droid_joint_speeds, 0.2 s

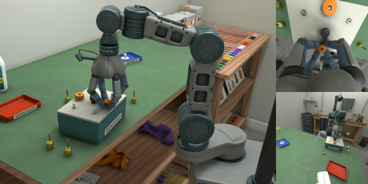R joints -44 32 -7 93 -2 94 148, 457 180 1166, 0 0 -100, -69 -72 0, 28, tips 0 -23 157, 23 0 158, 0 23 158, -23 0 158. Torso joints 594. Base. Camera 150 1064 1653, 21 -87 -44, -97 -26 5

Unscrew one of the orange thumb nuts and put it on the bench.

[0.14, -0.20, -0.04, 0.07, -0.02, -0.02, -0.88, 0.85, 0.000, 0.019, 0.000, 0.008, 0.000, -0.003, 0.000, 0.010, 0.000, -0.006, 0.000, -0.004, 0.000, 0.000, 0.000, 0.00]
